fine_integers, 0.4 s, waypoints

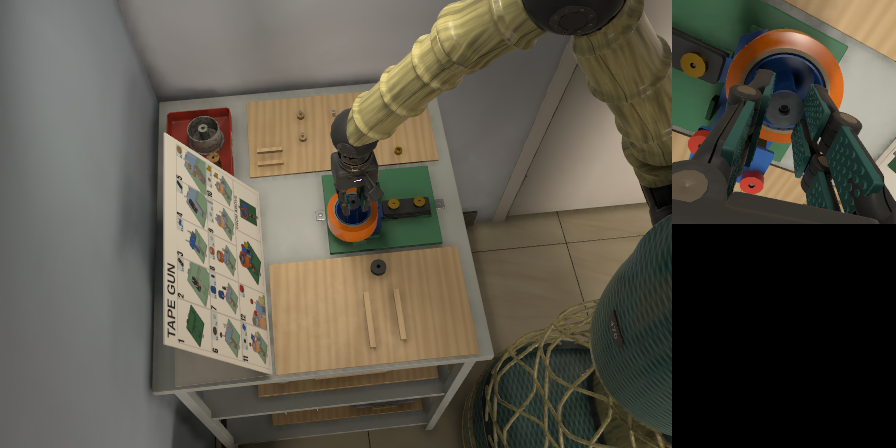R 612 -345 120, 0 0 -100, 98 18 0, 26. Base. Camera 682 320 1286, -2 -46 -89, -100 7 -1
61165,-34516,11998,20120,24105,26,2594,0,0,0

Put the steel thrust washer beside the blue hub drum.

61203,-34575,11138,20300,23950,24,1684,7,5,5
